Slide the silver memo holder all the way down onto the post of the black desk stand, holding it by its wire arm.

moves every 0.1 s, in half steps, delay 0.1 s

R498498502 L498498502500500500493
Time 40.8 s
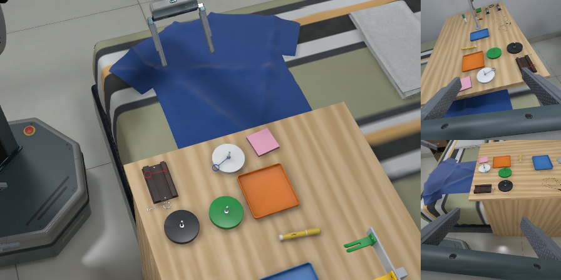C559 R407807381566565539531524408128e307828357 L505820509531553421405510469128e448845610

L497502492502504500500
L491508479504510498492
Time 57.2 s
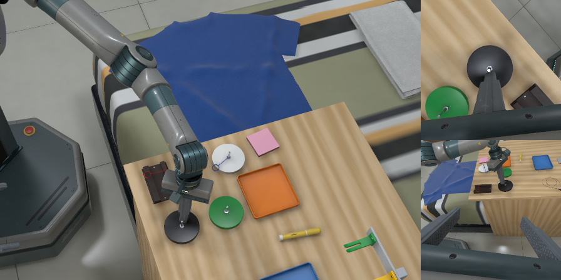C559 R407807381566565539531524408128e307827357 L505880413496598481403501524000e466819501

L498504502
L498506502
L500498502
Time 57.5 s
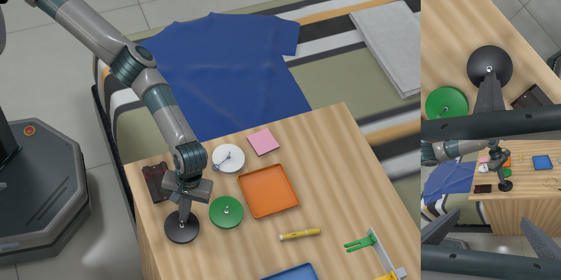C559 R407807381566565539531524408128e307827357 L505880413496598481403501524000e466819501

L498498502
hold
hold
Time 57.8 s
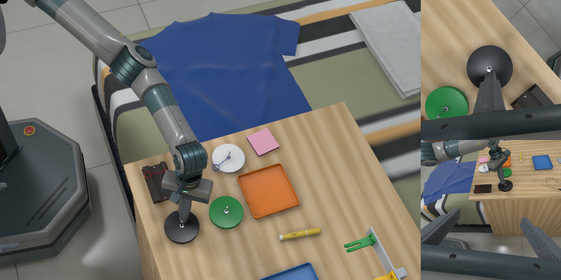C559 R407807381566565539531524408128e307828357 L505880413496598481403501524000e466819501

hold
hold
L498498504500500500513
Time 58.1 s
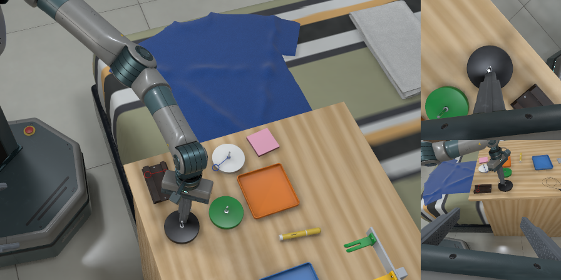C559 R407807381566565539531525408128e307828357 L505880413496598481403501524000e466819501

hold
hold
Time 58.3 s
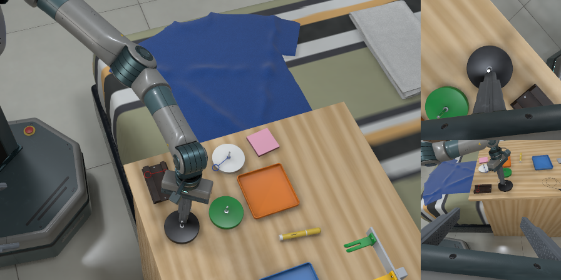C559 R407807381566565539531524408128e307827357 L504880413496598481403501524012e466819501

L500492502
L500482502498500500514
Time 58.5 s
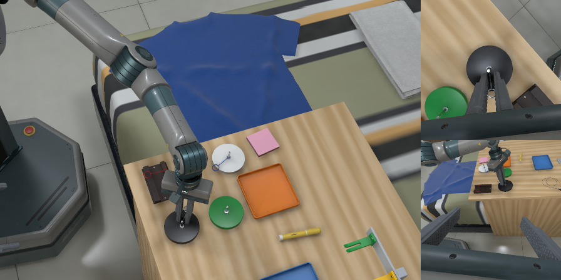C559 R407807381566565539531524408128e307827357 L504880413496598481403501524013e466819501

L500462504
L500440506500500500514
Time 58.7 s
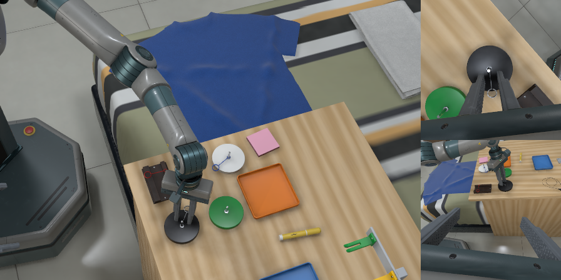C559 R407807381566565539531525408128e307827357 L505880413496598481403501524027e466818501

L499412508
L499388510500500500515
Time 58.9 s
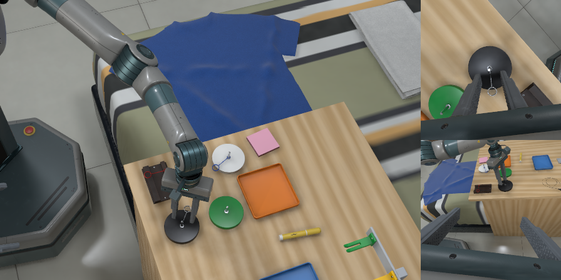C559 R407807381566565539531524408128e307827357 L505876413496598481403501524041e467817501

L499380512
L501384516500500500514
